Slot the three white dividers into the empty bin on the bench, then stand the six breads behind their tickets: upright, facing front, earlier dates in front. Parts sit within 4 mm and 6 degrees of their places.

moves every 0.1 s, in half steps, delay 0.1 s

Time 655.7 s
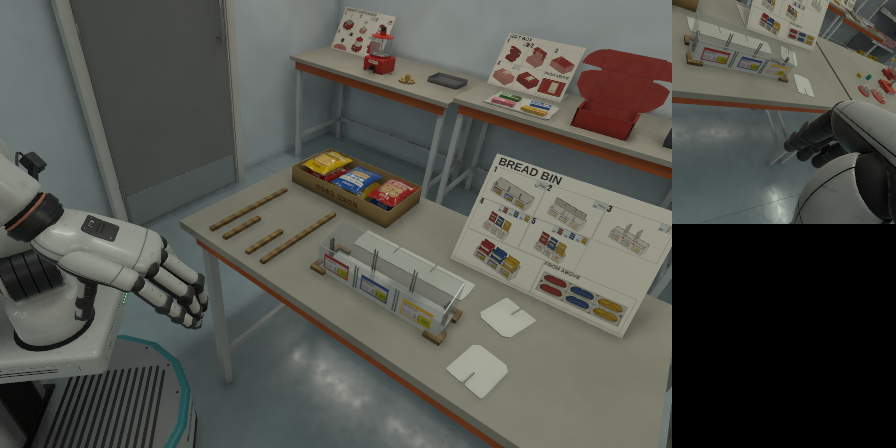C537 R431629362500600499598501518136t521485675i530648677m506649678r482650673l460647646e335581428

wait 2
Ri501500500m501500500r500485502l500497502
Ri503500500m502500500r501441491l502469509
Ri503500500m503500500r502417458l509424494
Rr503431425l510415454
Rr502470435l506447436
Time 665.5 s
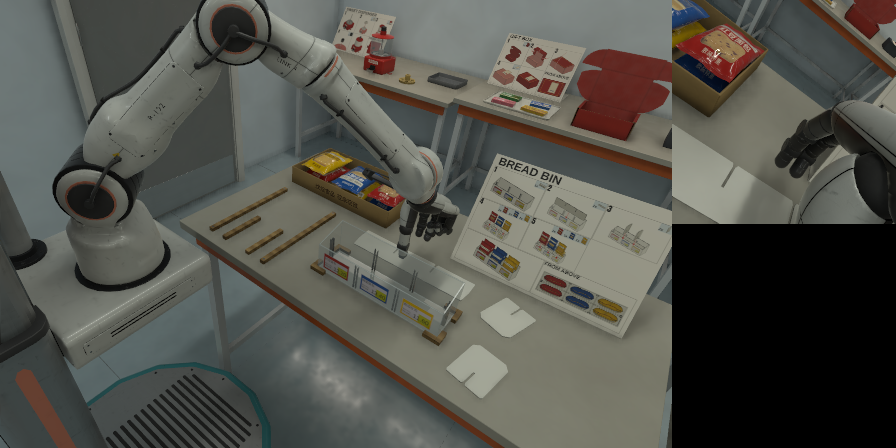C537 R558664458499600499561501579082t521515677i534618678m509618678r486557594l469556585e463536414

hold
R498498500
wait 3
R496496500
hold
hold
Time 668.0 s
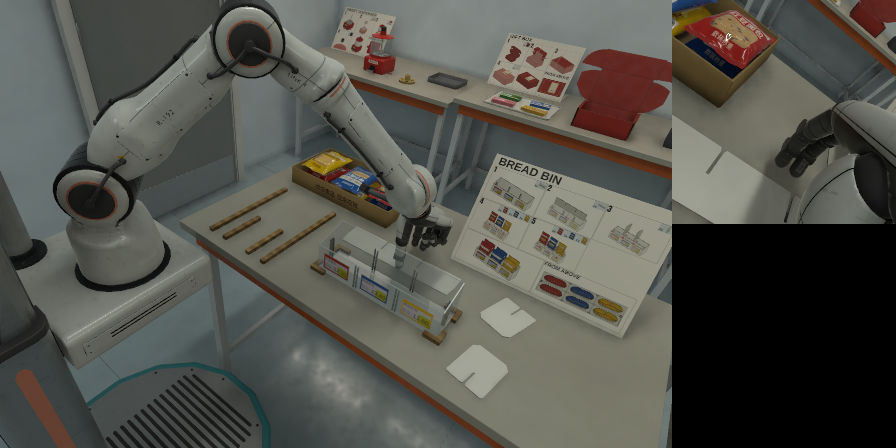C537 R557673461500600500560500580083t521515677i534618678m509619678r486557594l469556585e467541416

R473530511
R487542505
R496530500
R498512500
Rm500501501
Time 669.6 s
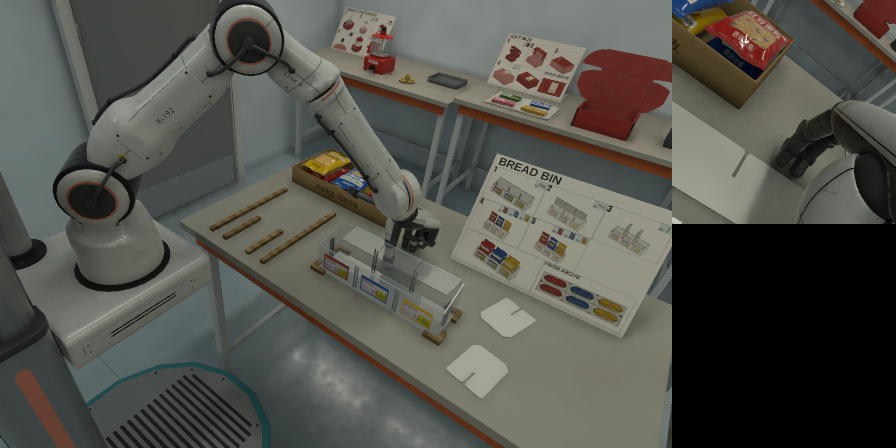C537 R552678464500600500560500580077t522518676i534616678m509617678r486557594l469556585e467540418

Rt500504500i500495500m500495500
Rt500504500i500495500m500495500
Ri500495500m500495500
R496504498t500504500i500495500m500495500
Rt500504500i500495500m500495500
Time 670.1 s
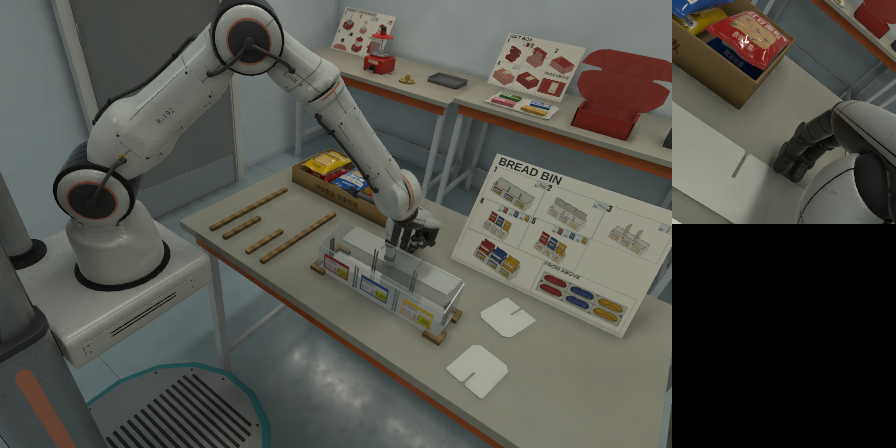C537 R552678464500600500560500580065t522523677i534608678m509610678r486557594l469556585e467540418

Ri500495500m500495500
Rt500504500i500495500m500495500
Rt500504500i500495500m500495500
Rt500505500i500494500m500495500
Ri500494500m500495500
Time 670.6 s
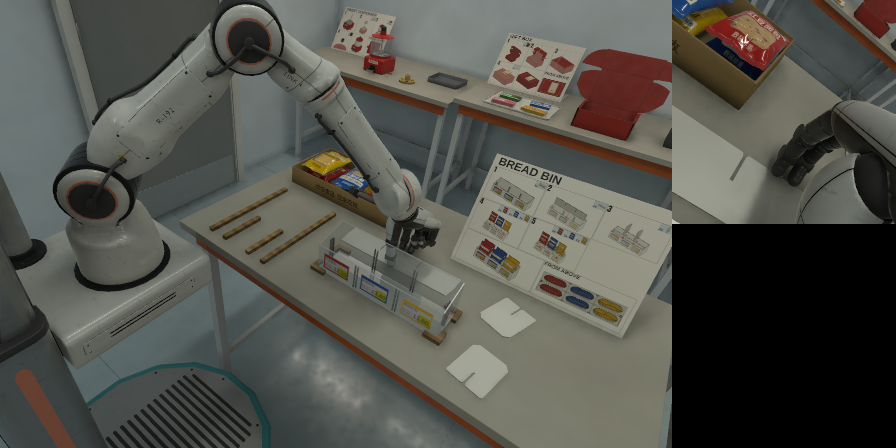C537 R552678464500600500560500580056t522526677i534602678m509605678r486557594l469556585e467540418

Rt499500500i500494500m501500500
Rt500505499i499498499m500498499r500500499l501500499
Rt500509499i499497499m500497499r500501496l501500497
Rt501513498i499495499m500495499r500500496l501501496
Rt501513498r500500496l501501496
Rr500500496l501501496
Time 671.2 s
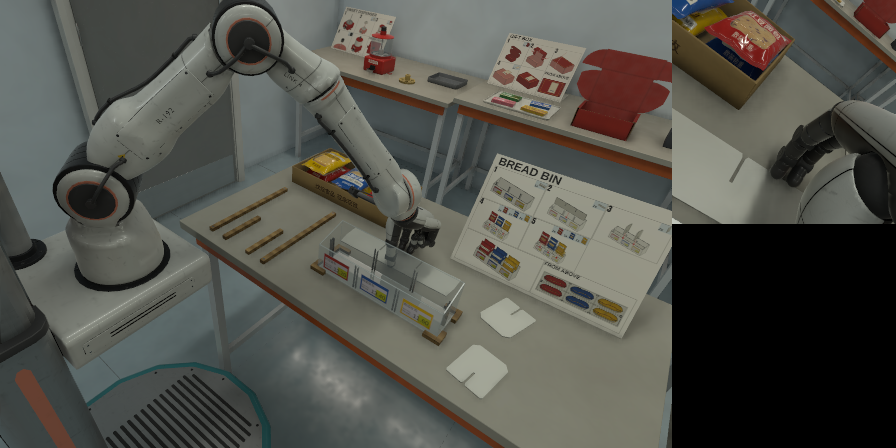C537 R552678464500600500560500580055t521526677i534600678m509604678r486557591l470556582e467540418

Rr500500496
Rr500501496l500501497
Rr500501496l500501497
hold
R496500498r499501496l500501497
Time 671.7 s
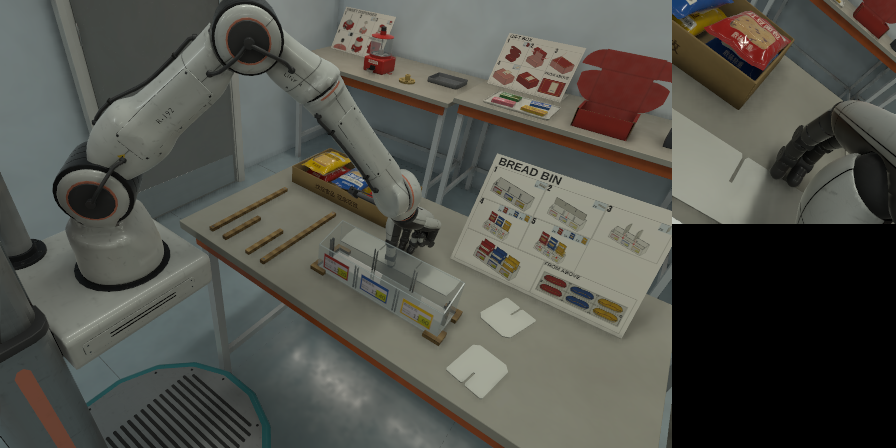C537 R552678464500600500560500580055t521526677i534600678m509604678r486558585l470558577e467540418

R496490498
R494468503500498500500r499501497l500501497
R493438509500494500500r500502498
R481420526500486500500
R462422550500474500500
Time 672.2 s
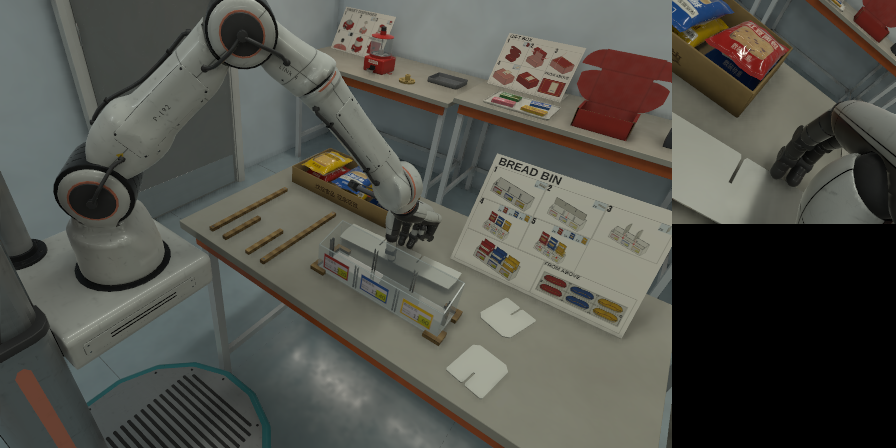C537 R551672464500600500559500581054t520527677i534600678m510604678r486559580l469559573e463537417

R449430567500464500500
R444432572500462502500
R444434572500462502500
R440438570500462502500
R434446569502462502500
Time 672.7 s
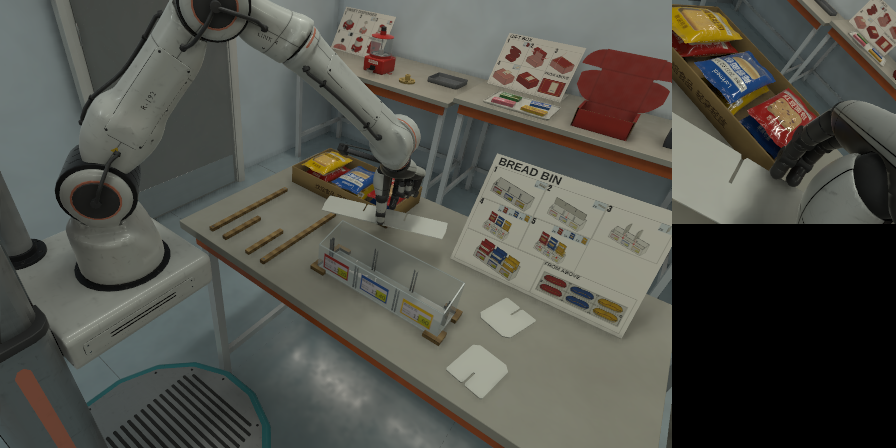C537 R539653481501600500532500595054t520527677i534600678m510605678r486560579l469559572e453530421

R426452569502464502500
R423460566502466502500
R417464565502466502500
R411470565502464502500
R409478561500466502500
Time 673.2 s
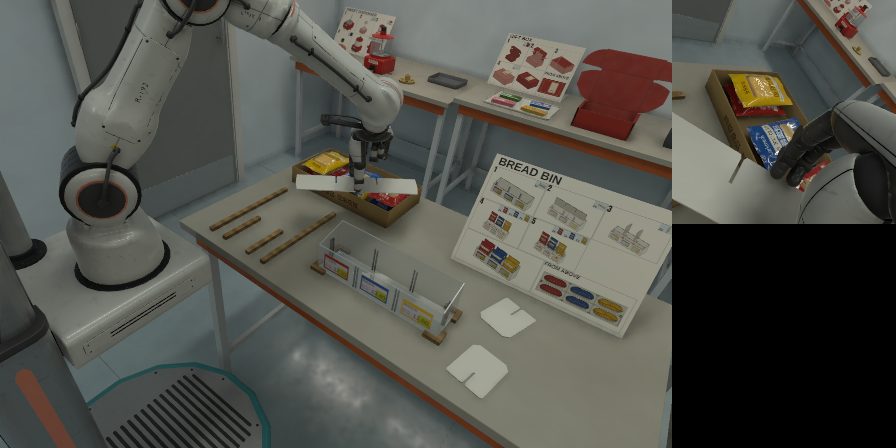C537 R519641499501600500499500600054t520527677i534600678m510605678r486560579l469559572e445526425

R407484558500468504500
R405488558502468504500
R403490556502468502500
R402496552502470502500
R400500550502470502500
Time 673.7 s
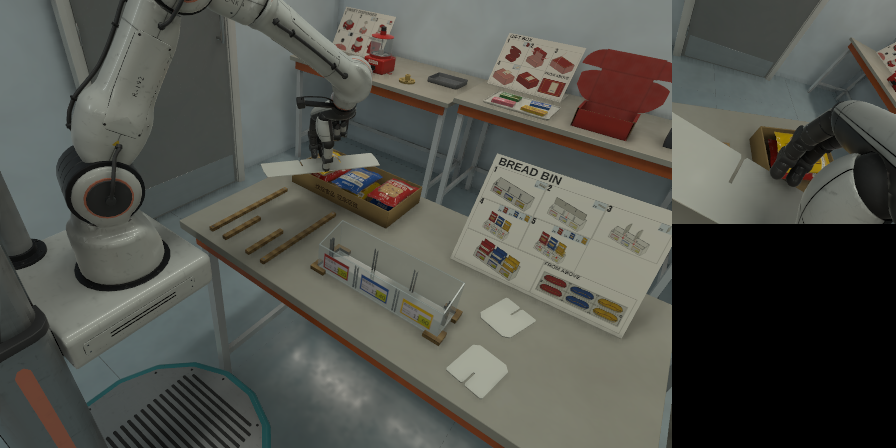C537 R494637515501600499468501595054t520527677i534600678m510605678r486560579l469559572e438524430

R400506548502470502500
R399510545502472502500
R399514541502474502500
R399520537502476502500
R402526534500478502500
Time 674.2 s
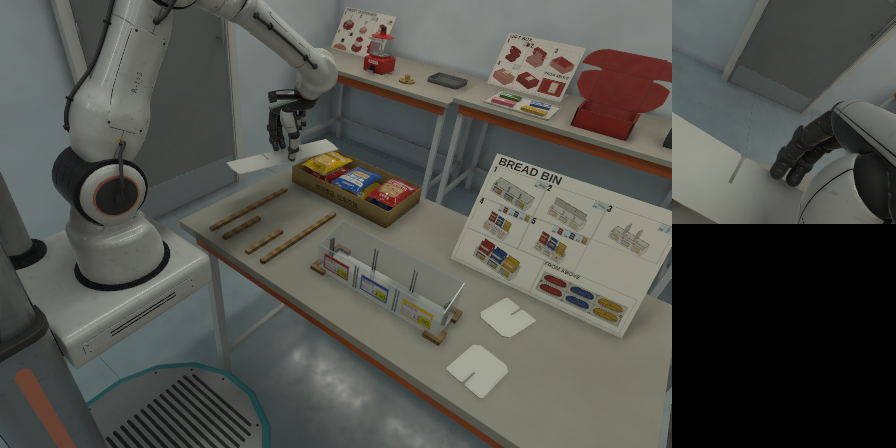C537 R467640528501600500444501583054t520527677i534600678m510605678r486560579l469559572e431523436

R402534528500480502500
R401540524502482502500
R403546520502484502500
R406550516502486502500
R408552512502488502500
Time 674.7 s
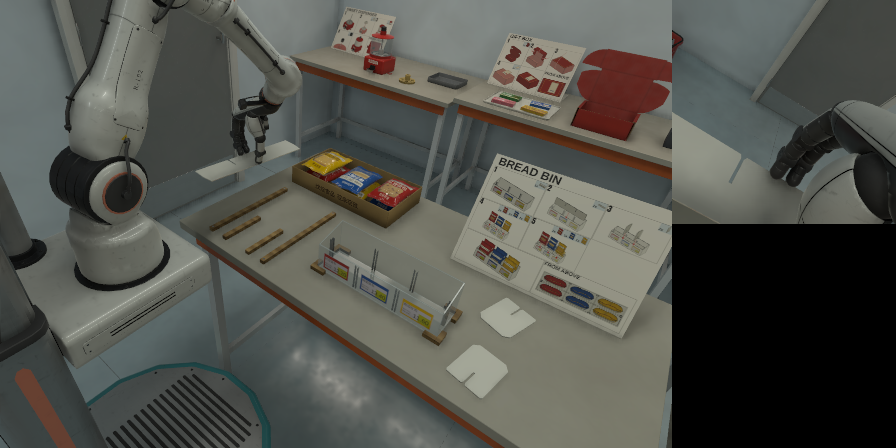C537 R440650535501600499429501571054t520527677i534600678m510605678r486560579l469559572e426525444

R410550511502488500500
R427540508504490500500
R447528504504494502500
R472514501502496502500
hold
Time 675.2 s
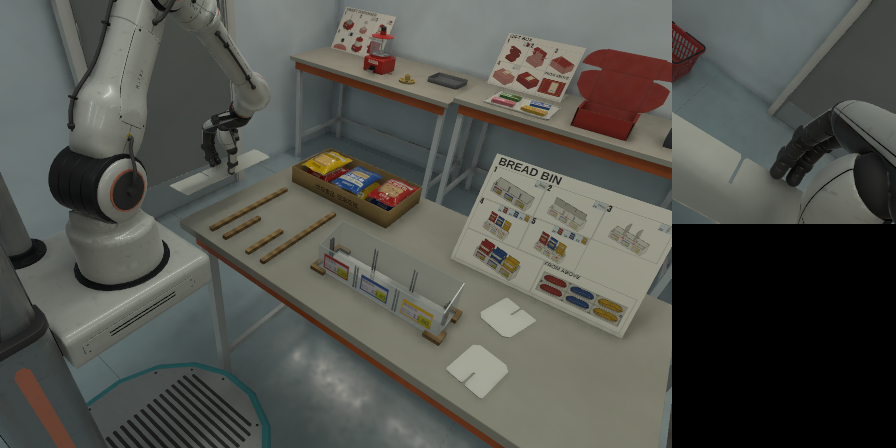C537 R419662538500600500423501564054t520527677i534600678m510605678r486560579l469559572e421528451

hold
hold
R500498498
hold
hold
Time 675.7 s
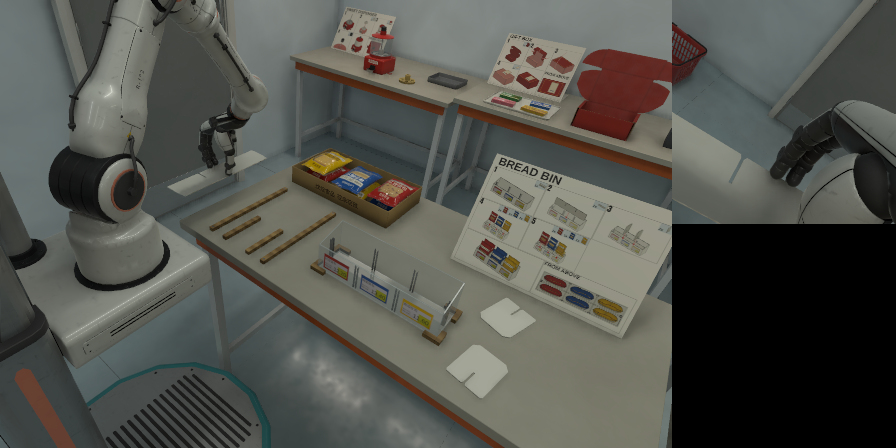C537 R418663539500600500422500563054t520527677i534600678m510605678r486560579l469559572e421528452

R500498496
hold
R502498496
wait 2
R511508487
R525520475
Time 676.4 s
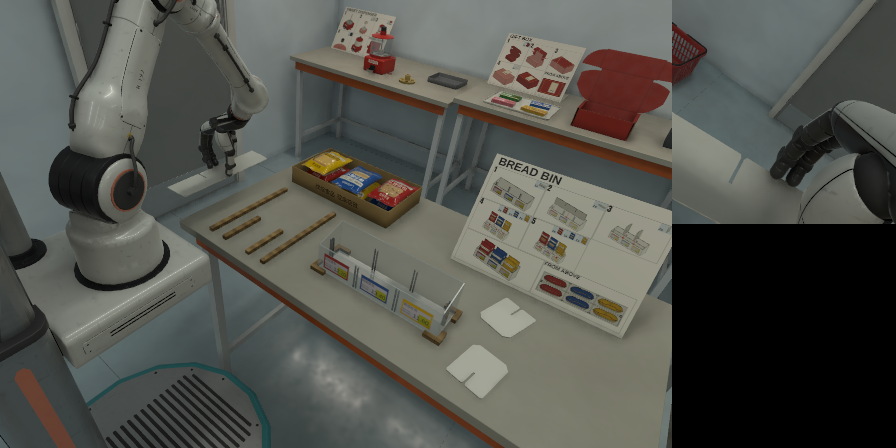C537 R418663539500600500422500563054t520527677i534600678m510605678r486560579l469559572e421529452

R540534460502502500500
R550544451
R541548458
R525544473
R511530489
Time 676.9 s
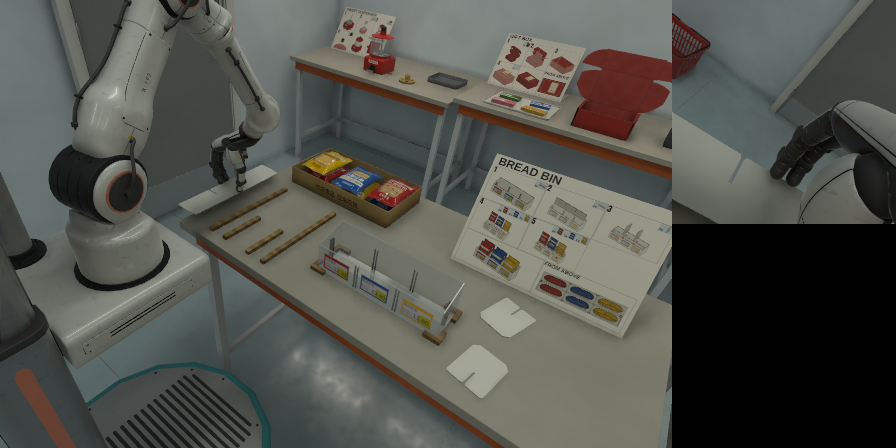C537 R428673529499600501423499564054t520527677i534600678m510605678r486560579l469559572e428531453

R503520494
R500508498
hold
hold
Rt502510499i499497499m499496499r499501501l500500501
Rt502502499i500504499m499502499r500499505l502497503
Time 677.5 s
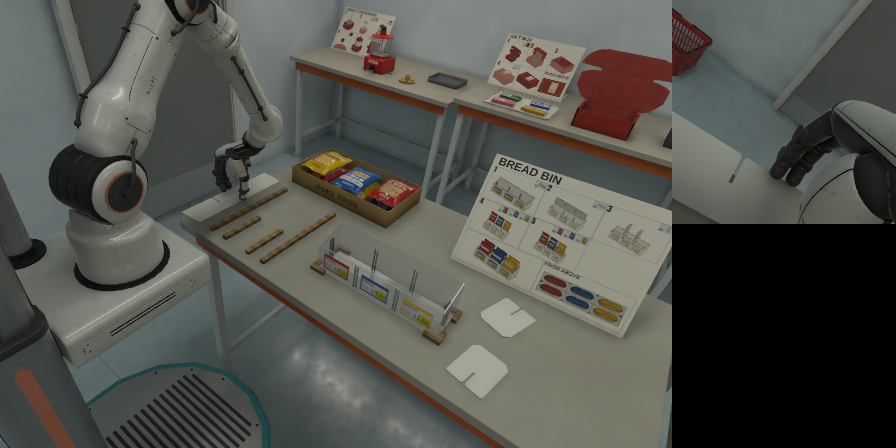C537 R429678528499600501423499564054t520527677i534600678m510604678r486560579l469559572e430533455

Rt501494500i500513500m500509500r500497512l501498506
Rt501490500i500515500m500511500r500499508l501498507
Rt501488500i500514500m500509500r500499504l500499505
Rt501489501i500505500r500500503
Rt501491501r500499504l500500502
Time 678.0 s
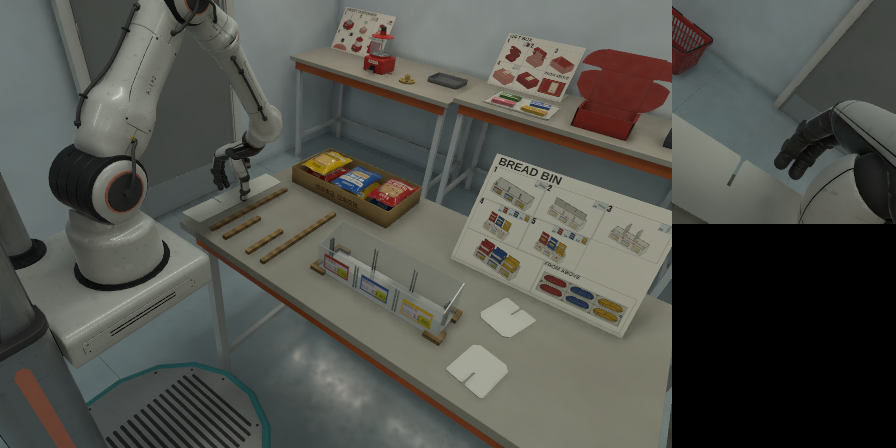C537 R429678528500600500423500564075t521519676i534617678m509616678r486558590l470556580e430533455

R500502496500500500500i500499500r500500503l500500502
Rr500500502l500500503
hold
Rl501500502
Rt500499500
hold
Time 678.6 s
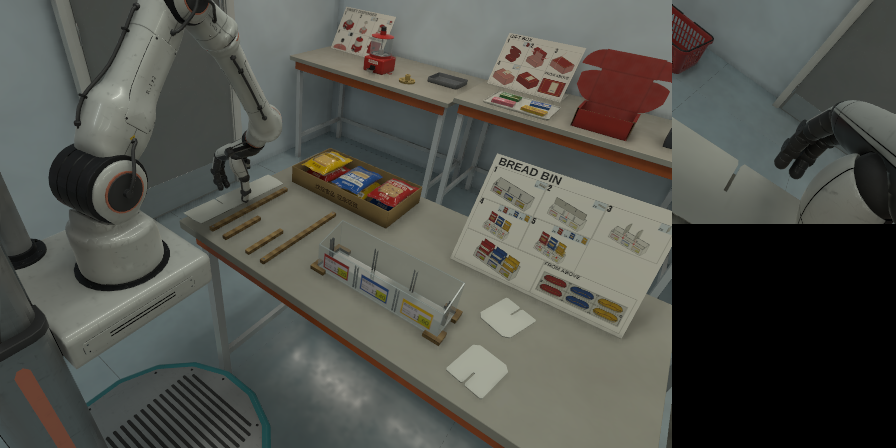C537 R429678528501600500423500564081t522514677i534616678m509616678r486557594l470556584e430533455

Rt500500499
R498488498t500504500i500494500m500495500
R498466498500500500500t500510500i500489500m500489500
R494450501492496497500t500513500i500488500m500488500
R489446507481490492500t500511500i500488500m500488500
R486452515473486487500t500510500i500488500m500488500
R484456514469484485500t500509500i500488500m500488500
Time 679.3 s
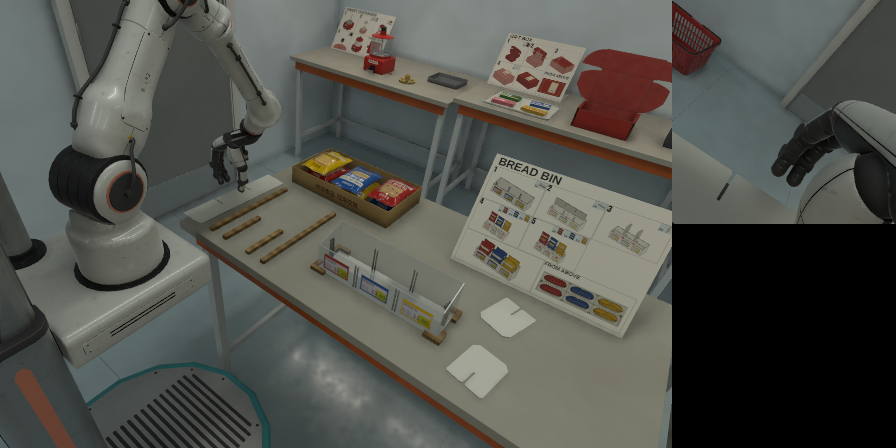C537 R428670529504600494421507561055t522526677i534602678m509603678r486557594l470556585e426530452

R483464512470486483500t500510500i500495500m500494500
R482472514470488481500t500510500i500495500m500495500
R482482514470488477500t500502500i500498500m500498500
R483490512471490475500t501511497i499491498m500491498r500500497l500500498
R481498512473492475500t500503500i500499500m500498500r500499500l500499500
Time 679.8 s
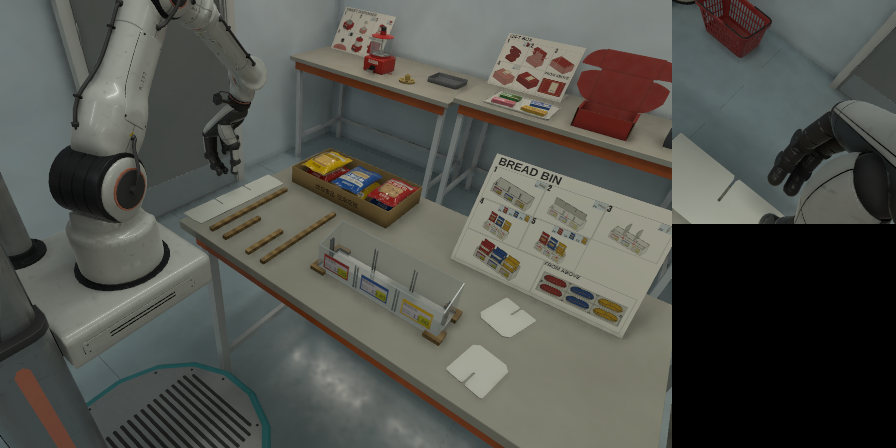C537 R425661532523592469418536545030t522540677i534590678m509591678r486557594l470556585e419533459

R481504512475492475500t500509498i500497499m500497499r500500499l500500499
R481508510475492473500t501518495i499492498m499493497r500501497l500501497
R483510508477494471500t499498501i500502501m500502501r500500501l500500501
R483516508479496470500t499493503
R483520508481496468500l500500502
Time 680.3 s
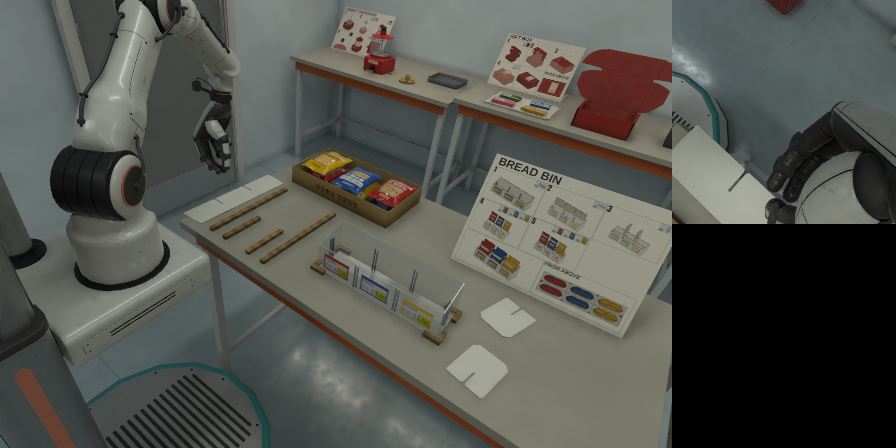C537 R422661534546574451428564528006t523555673i533582676m508583676r486557591l469556582e410543471

R483526508482496466500l501500501
R483528508484496466500t500499500
R483534506486496466500
R485540506488498464500
R487546505490498465500
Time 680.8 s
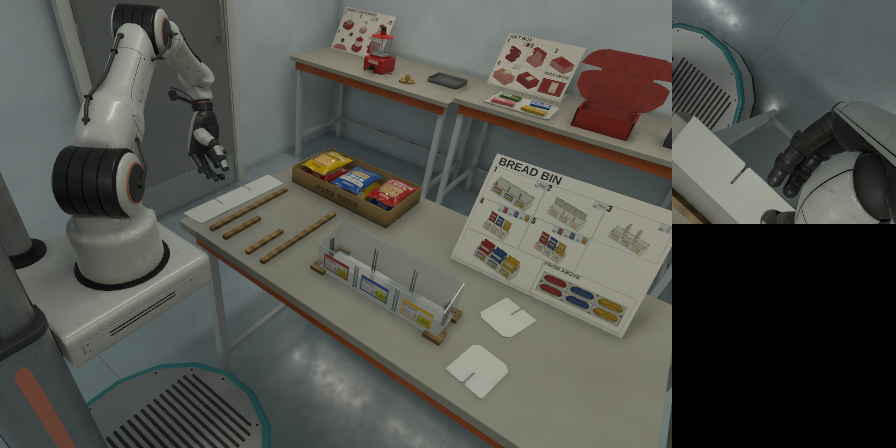C537 R418667537566547442451586515024t521544677i533589678m509589678r486557594l470555585e400559483

R487550505490498463500
R490550503492498463500
R490552503494498465500
R492542503495498471500
R494530499496498481500
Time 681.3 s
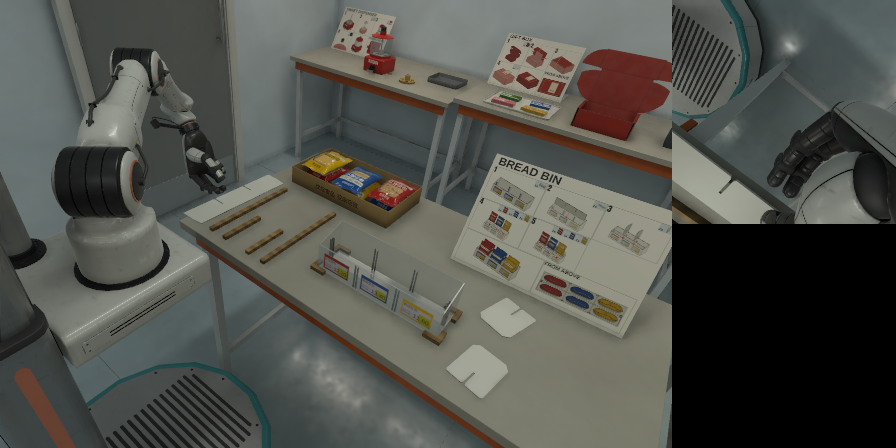C537 R416679539577518439483598508024t521544677i533589678m509589678r486557594l470555585e390584491

R498516498497498490500
hold
hold
R500498498
hold
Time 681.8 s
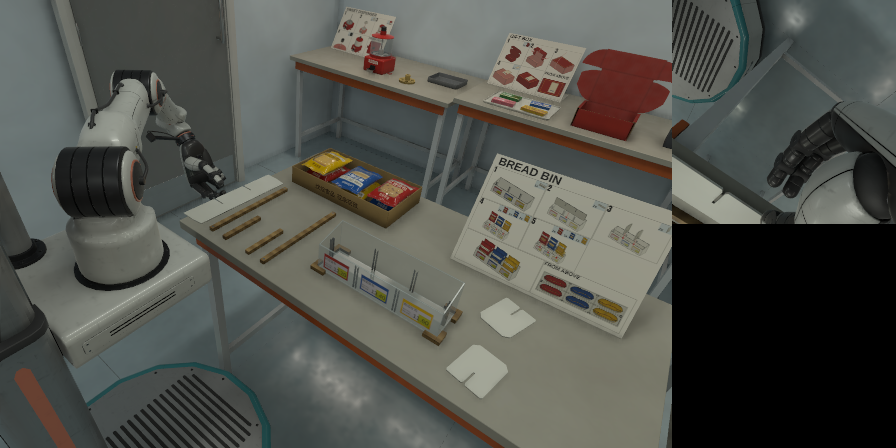C537 R415683539579509440493600505024t521544677i533589678m509589678r486557594l470555585e387594492

R511496493500502500500
R530488483500504498500
R541488474502504498500
R539492472502502500500
R531496473
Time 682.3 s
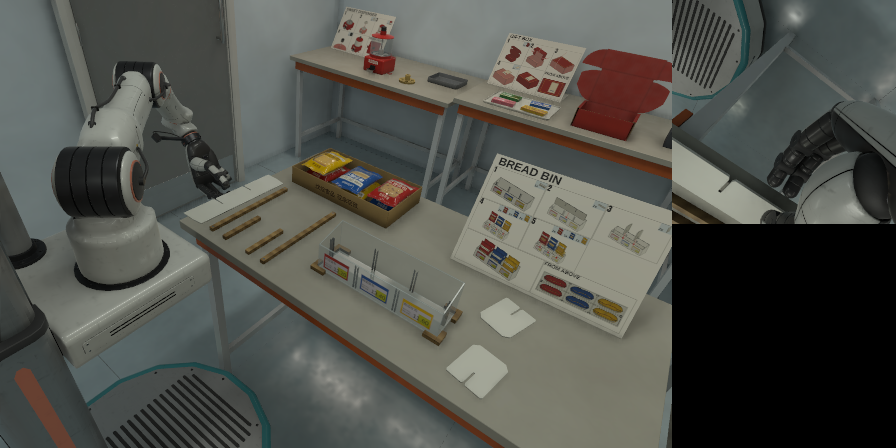C537 R421681535578509438494600506024t521544677i533589678m509589678r486557594l470555585e390589492

R520498480
R509498489
hold
hold
R513498487498504498500
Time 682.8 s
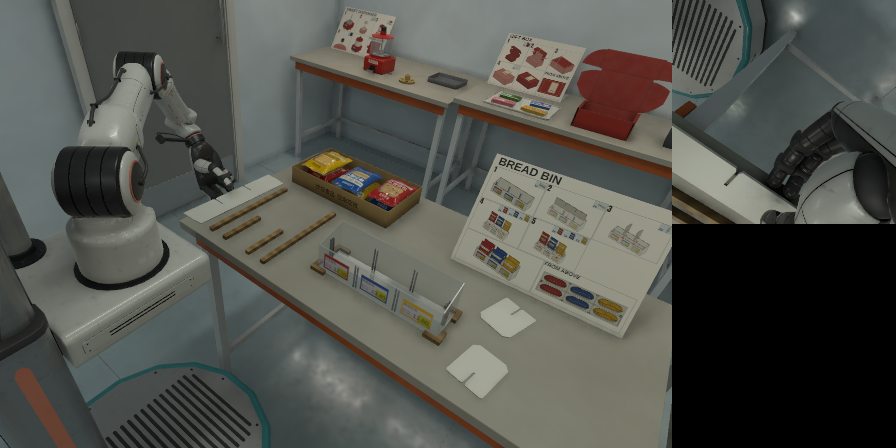C537 R424681533578510438493600506024t521544677i533589678m509589678r486557594l470555585e392583491

R518500484496504498500i501500500
Rm500501501
hold
hold
R522498478
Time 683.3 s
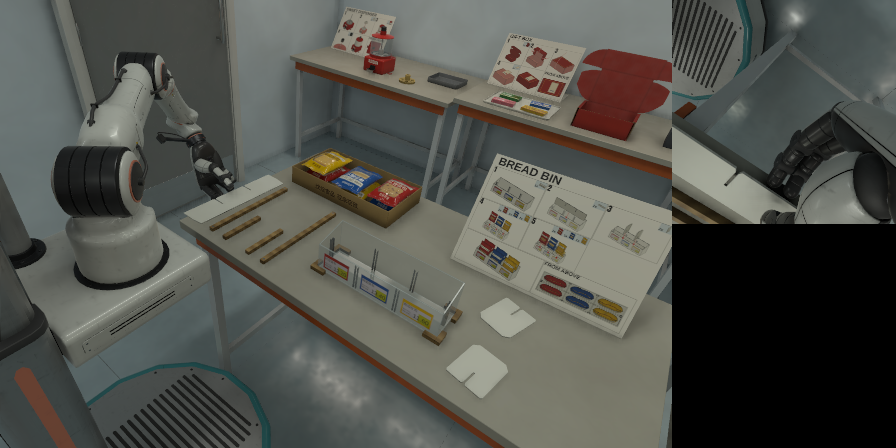C537 R424682533577510437492600506023t521544677i534589678m509588677r486557594l470555585e393583491

R525500475494502495500
R527500475m501502502
hold
Rm501502503
Ri500501501m500503503
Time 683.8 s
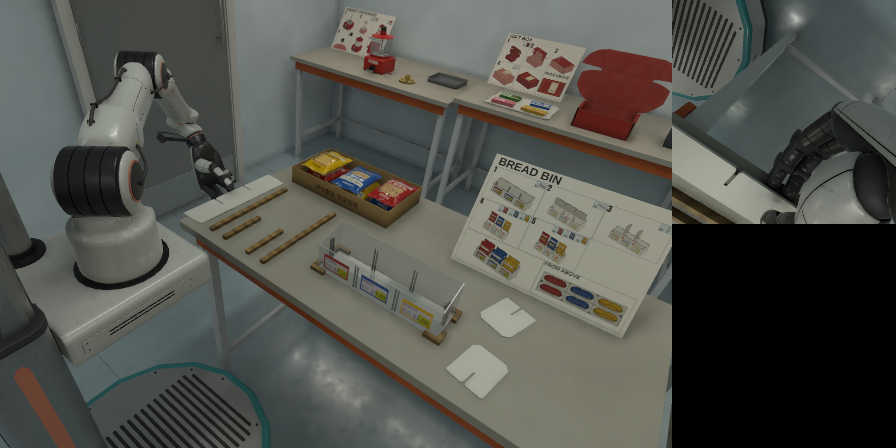C537 R424681533577510437492599506023t521544677i534589678m509589677r486557594l470555585e393583491

R525500473
R529500469m500503504
R534502467493504491500
R534502465
hold
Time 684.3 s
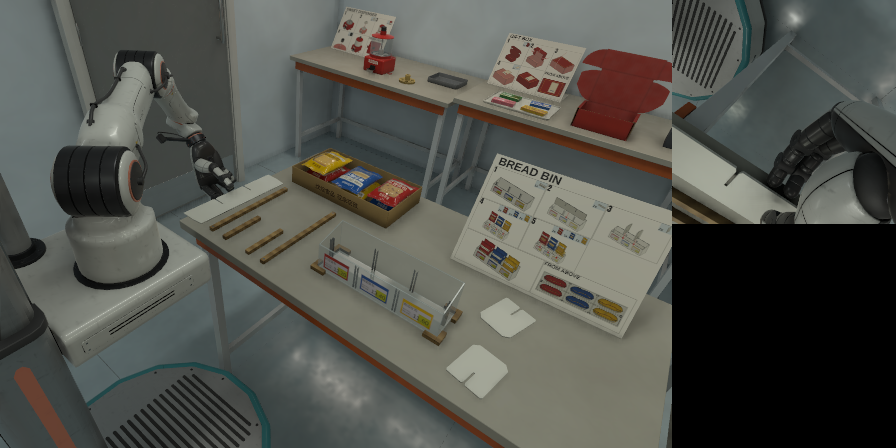C537 R424682533577510437493599507023t521544677i534588678m509588677r486557594l470555585e393582491

hold
R525500473m501504504
R516500480
R512498485m501504505
R507498489
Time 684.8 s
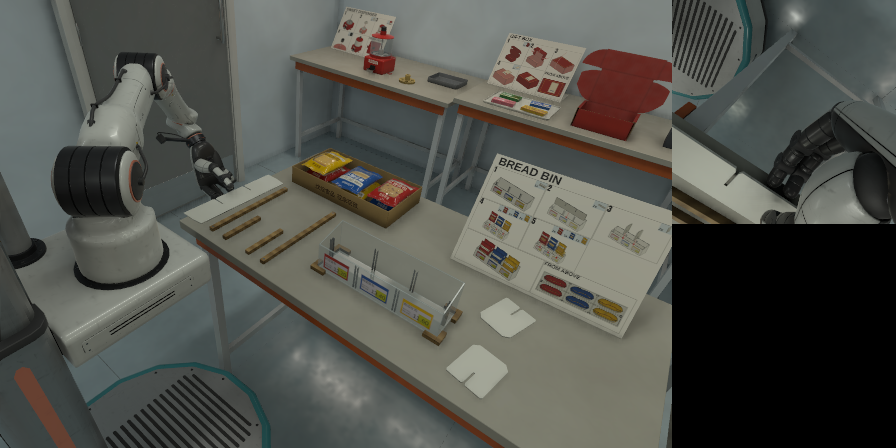C537 R424681533577509437493600506024t521544677i534589678m509589677r486557594l470555585e393584491

hold
hold
R512500485i500499500
hold
Rm500504502
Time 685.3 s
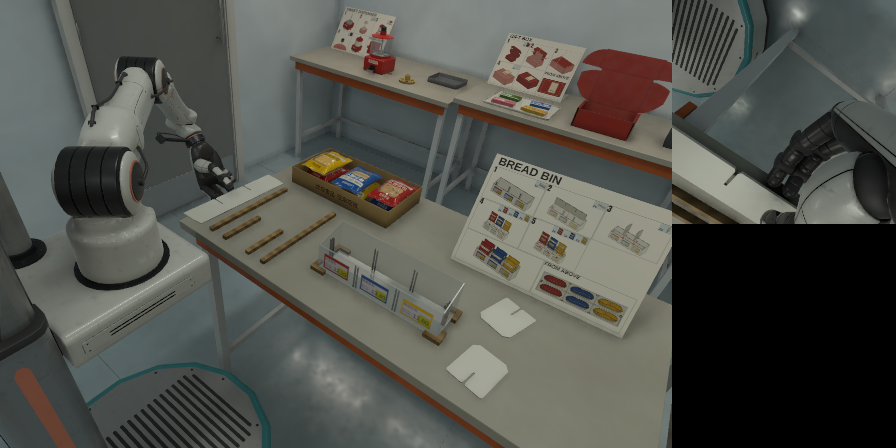C537 R424681534577507437494600505024t521544677i534589679m509589679r486557594l470555585e392586491

R507498489
R503498492
hold
Rm500503501
hold
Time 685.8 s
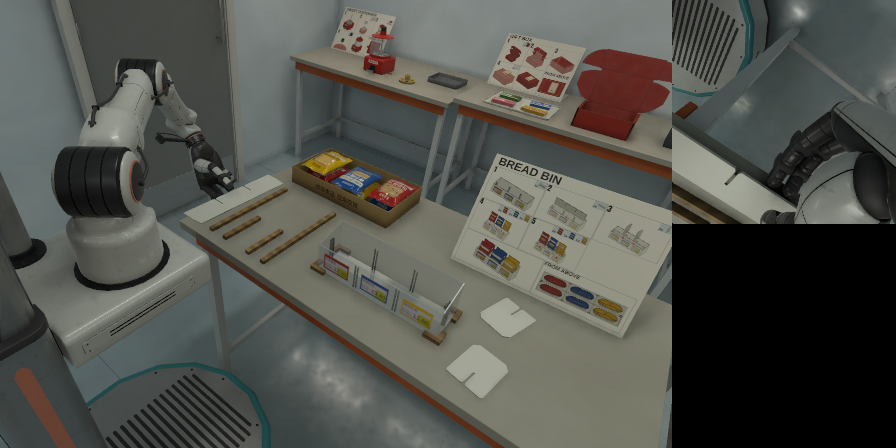C537 R424681534577506436495600504024t521544677i534589679m509590679r486557594l470555585e392587491

hold
Rt500505500i500493500m501494500
Rm500493499
Rt500505500i500493499m500493499
R503498494t500505500i500493500m500494500
Rt500505500i500498500m500495500
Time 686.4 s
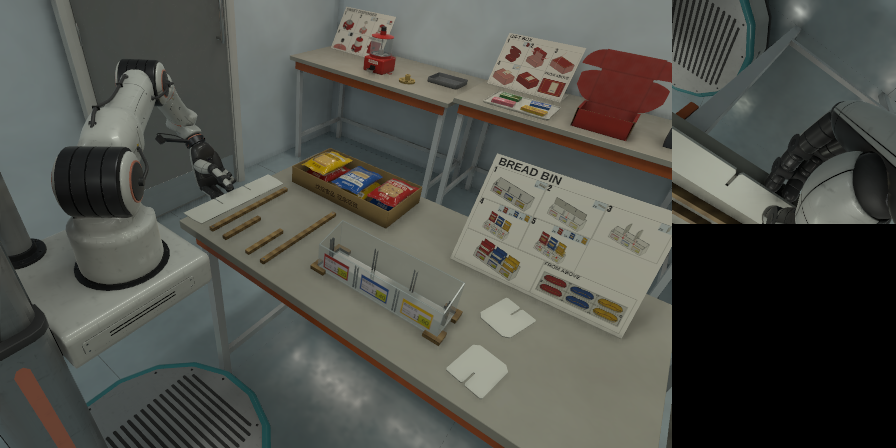C537 R424681533577506436495600504012t521549677i534582678m509583678r486557594l470555585e392587492

Rt500505500m500495500
Rt500505500m500495500
Rt500505499m500495500
Rt500505499m500501500
Rt500505498i499495499m500498499r500500499l500500499
Rt501511496i498492497m499495497r500500496l500500496
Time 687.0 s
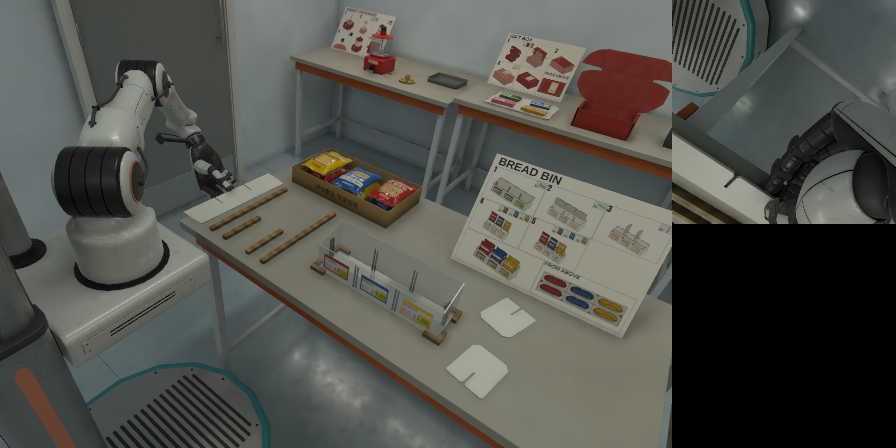C537 R424681533577506436496600504001t522556677i534580679m509577678r486557594l470555585e392588492

Rt502516494i498491496m499491496l501500496
Ri498493497r500500496l501501496
Ri499493498r500500496l501501496
Rr500500496
Rr500501496l500501497
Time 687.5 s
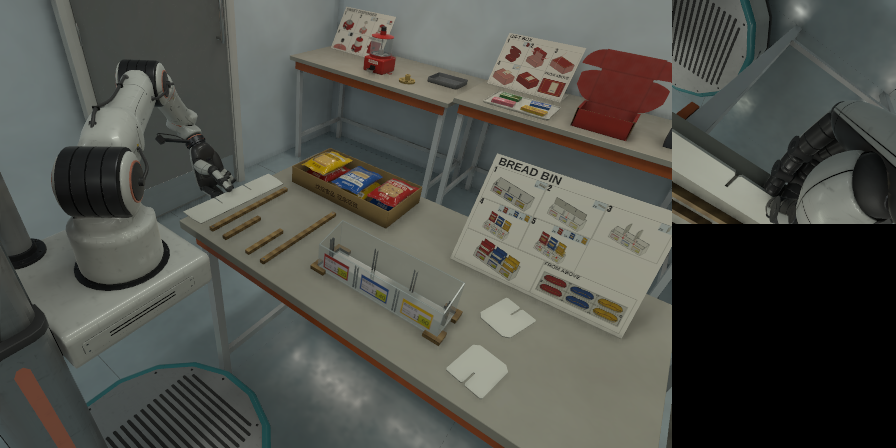C537 R424681533577506436496600504000t521558676i533578678m509577677r486557589l470556579e392588492

Rr499501496l500501497
R500498498
R498498500t501514495r499501496l500501497
R492498503
R487498509
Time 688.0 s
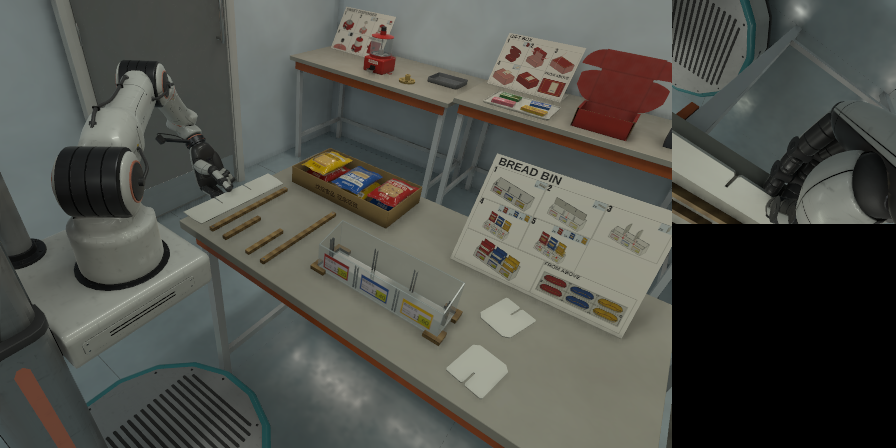C537 R424681533576506436496600504000t521558676i534577678m509577677r486557583l469558575e392588492

R487498509r500502498l500501498
R491498505
R496498502
Rr500502499
hold
